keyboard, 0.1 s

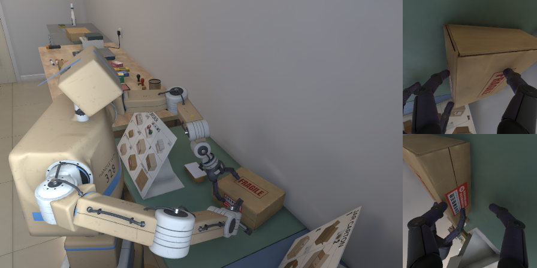R 151 807 818, 15 63 76, -58 68 -45, 82, tips 0 -52 146, 0 46 147. L 156 796 937, 54 84 -2, 53 -32 78, 103, tips 0 72 142, 0 -47 147. Base. Camera 1684, 3 50 87, 100 -5 0

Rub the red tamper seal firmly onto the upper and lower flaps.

R> d4 r6 w2 l1 z22 thumb 0 5 1 L> x15
